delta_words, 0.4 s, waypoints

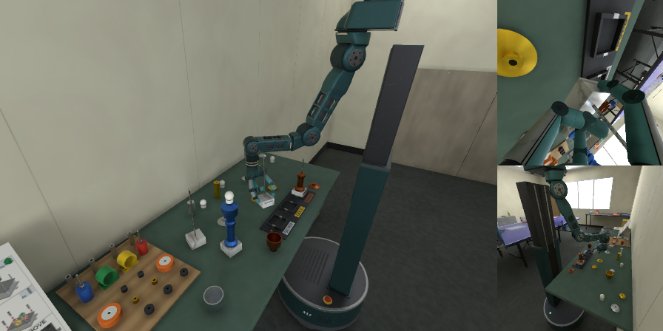R 68 627 872, 33 77 -55, 32 -64 -70, 57, tips 0 30 106, 35 20 156, -34 20 155. Base. Camera 697, 0 47 88, 100 -1 0

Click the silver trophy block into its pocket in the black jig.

R right 23 near 56 ccw 17 tipleft 2 close 15t500500499i488493498m512494497 B500500500
